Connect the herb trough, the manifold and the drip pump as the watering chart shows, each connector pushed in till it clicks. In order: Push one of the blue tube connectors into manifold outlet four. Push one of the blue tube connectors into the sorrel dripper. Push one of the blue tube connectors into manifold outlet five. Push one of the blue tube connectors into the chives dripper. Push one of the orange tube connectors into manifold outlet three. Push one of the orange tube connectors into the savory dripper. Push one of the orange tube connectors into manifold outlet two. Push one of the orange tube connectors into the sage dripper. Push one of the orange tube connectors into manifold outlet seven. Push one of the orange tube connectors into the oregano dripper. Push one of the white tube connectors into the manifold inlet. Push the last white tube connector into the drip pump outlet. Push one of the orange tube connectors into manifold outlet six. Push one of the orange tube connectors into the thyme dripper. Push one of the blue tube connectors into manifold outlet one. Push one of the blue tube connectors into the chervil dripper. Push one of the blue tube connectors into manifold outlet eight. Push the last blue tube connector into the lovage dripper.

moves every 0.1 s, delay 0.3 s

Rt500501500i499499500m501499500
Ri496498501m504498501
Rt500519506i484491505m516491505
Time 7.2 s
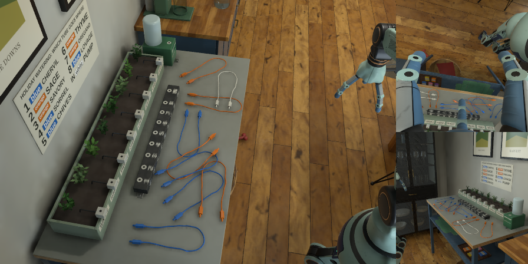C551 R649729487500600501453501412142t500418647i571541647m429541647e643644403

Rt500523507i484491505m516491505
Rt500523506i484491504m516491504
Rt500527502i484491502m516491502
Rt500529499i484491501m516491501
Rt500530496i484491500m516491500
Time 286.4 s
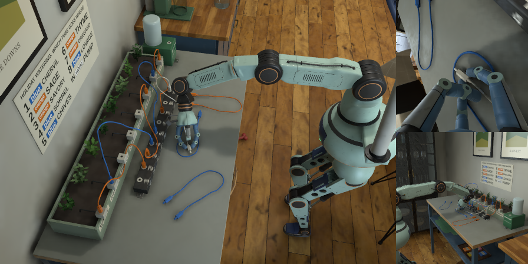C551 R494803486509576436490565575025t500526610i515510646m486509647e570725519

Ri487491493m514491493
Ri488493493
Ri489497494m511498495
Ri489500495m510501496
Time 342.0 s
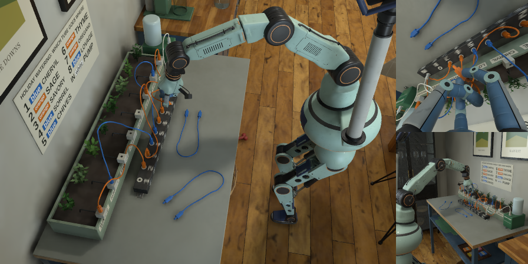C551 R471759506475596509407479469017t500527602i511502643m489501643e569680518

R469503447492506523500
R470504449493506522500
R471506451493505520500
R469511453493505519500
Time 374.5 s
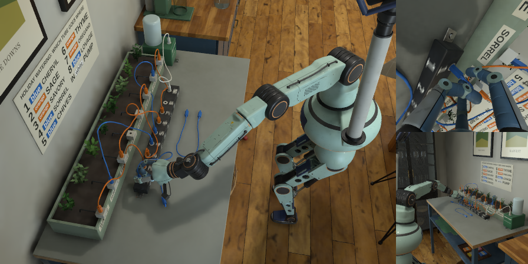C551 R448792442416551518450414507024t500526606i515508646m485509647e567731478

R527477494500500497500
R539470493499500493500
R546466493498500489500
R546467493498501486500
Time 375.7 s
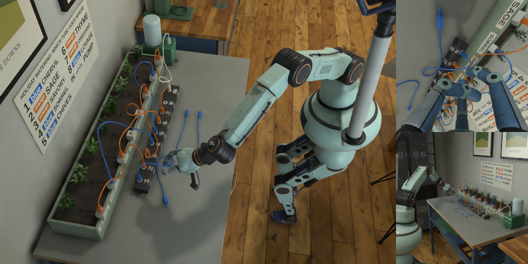C551 R476773437427566516434425510024t500526610i515508646m485509647e578692480

B500502500
B500507500
B500512500
B500517500
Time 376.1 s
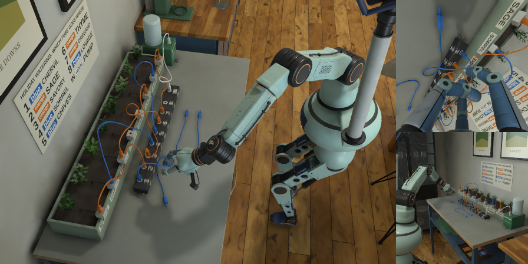C551 R476773437427567515434426510024t500526610i515508646m485509647e578692480

B501521500
B501525500
B501528500
B501531500
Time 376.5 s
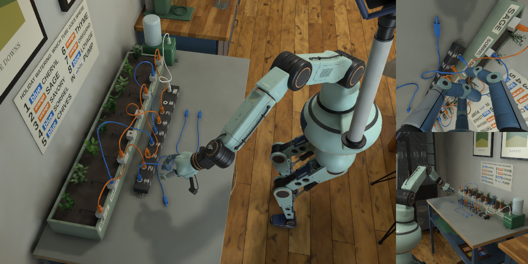C551 R475773431427567515434426510024t500526610i515508646m485509647e577692475

B501533500
B500535499
R500500500 B500537499
B501537500
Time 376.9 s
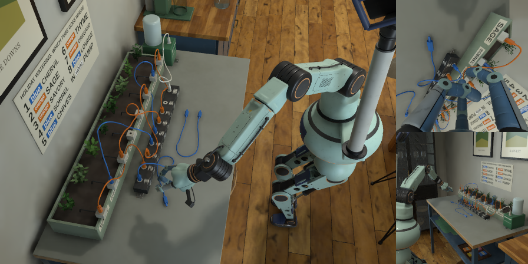C551 R472773419427567515434426510024t500526610i515508646m485509647e575692463

B501537500
B501535500
B501534500
B501533500
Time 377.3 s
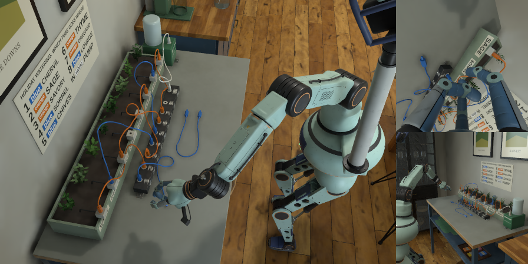C551 R469773403427567516434426510024t500526610i515508646m485509647e572692448

B501530500
B500527500
B500523500
B500519500
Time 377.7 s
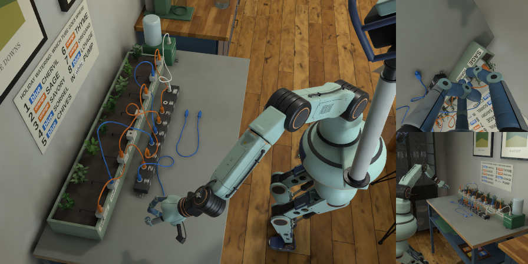C551 R465773388427567516434426510024t500526609i515508646m485509647e568692433

B501515500
B501510500
B500505500
hold
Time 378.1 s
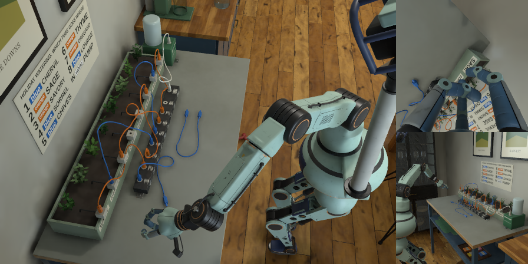C551 R464773379427567516434426510024t500526610i515508646m485509647e567692423

hold
hold
hold
hold
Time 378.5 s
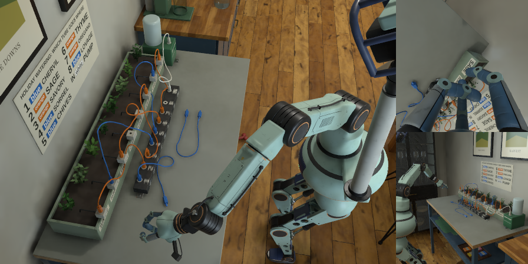C551 R463773377427567516434426510024t500526610i515508646m485509647e566692420

hold
R500493503498501498500
R501488508496504495500
R501492519490509489500
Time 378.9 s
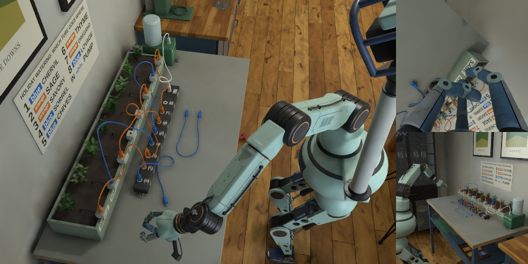C551 R463773377427567516434426510024t500526610i515508646m485509647e566692420

R502502530484514483500
R502507535481517480500
R503509535481517480500
R502510536481517479500
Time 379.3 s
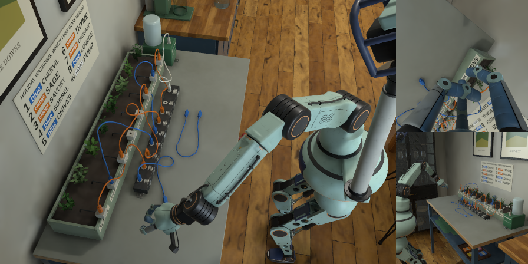C551 R464770383437576514427436524024t500526610i515508646m485509647e566689423

R502511537480517478500
R503512538479517478500
R503512538479518478500
R502512538479518478500
